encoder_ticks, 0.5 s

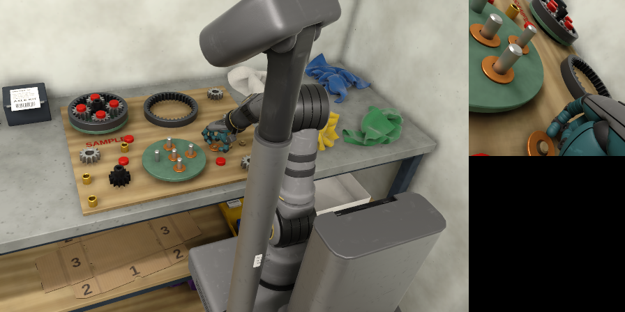R joints 2 4 -7 126 53 29 -81, 457 16 18, 2 1 -100, 88 48 2, 17, tips 14 18 91, 14 59 92, 5 36 57. Torso joints 448. Base. Camera -464 419 814, 69 -35 -63, -38 -92 10
2071,2091,1967,3485,2656,2374,1126,17,14,18,91,14,59,92,5,36,57,448,0,0,2048

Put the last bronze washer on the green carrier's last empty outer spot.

2062,2055,1965,3463,2570,2405,1227,3,14,23,89,15,52,89,5,37,53,448,0,0,2048
